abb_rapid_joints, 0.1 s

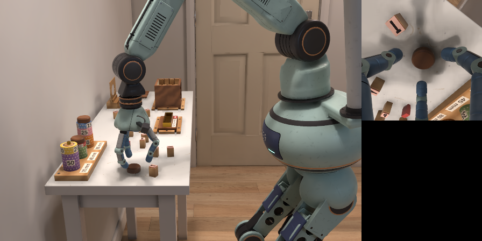R joints -12 38 100 -4 33 24, 481 105 40, 0 0 -100, 99 -16 0, 62, tips 0 -39 146, 34 19 147, -33 19 146. Torso joints 265. Camera 489 1165 501, -12 -94 -32, -99 14 -2
MoveAbsJ [-11.8,38.3,100.1,-3.6,33.3,24.1], vmax, fine, tool0;
g_MoveTo 61.7;
Set_thumb [0.0,-38.7,146.2];
Set_index [34.2,19.3,146.9];
Set_middle [-33.4,19.1,146.1];
Set_torso [264.9];

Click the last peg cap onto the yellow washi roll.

MoveAbsJ [-11.7,39.9,99.8,-3.6,32.0,24.1], vmax, fine, tool0;
g_MoveTo 53.2;
Set_thumb [0.0,-34.7,147.2];
Set_index [29.2,17.3,146.9];
Set_middle [-29.4,17.1,147.1];
